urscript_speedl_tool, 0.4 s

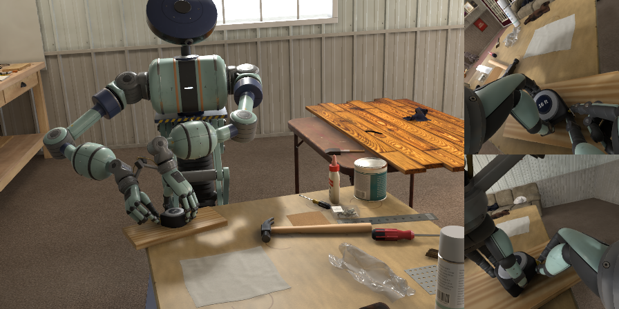R -272 670 1524, 69 71 -15, -20 -1 -98, 0, tips 13 36 125, 16 56 127, 6 43 75, -10 41 66. L -210 663 1544, -14 99 10, -80 -17 57, 67, tips 17 -8 124, 21 -90 125, 4 -90 125, -12 -83 122. Camera 1411, -2 30 95, 100 6 0

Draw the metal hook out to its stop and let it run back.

speedl(in_tool([-0.010, 0.029, -0.010, 0.00, 0.00, 0.00]), a=5) # right
rq_move(253) # right
set_thumb([0.001, 0.014, -0.008]) # right
set_index([0.001, -0.015, -0.008]) # right
set_middle([0.000, 0.000, -0.008]) # right
set_ring([0.000, 0.000, -0.008]) # right
speedl(in_tool([0.000, 0.000, 0.000, 0.00, 0.00, 0.00]), a=5) # left
rq_move(117) # left
set_thumb([0.000, 0.000, 0.000]) # left
set_index([0.000, 0.000, 0.000]) # left
set_middle([0.000, 0.000, 0.000]) # left
set_ring([0.000, 0.000, 0.000]) # left
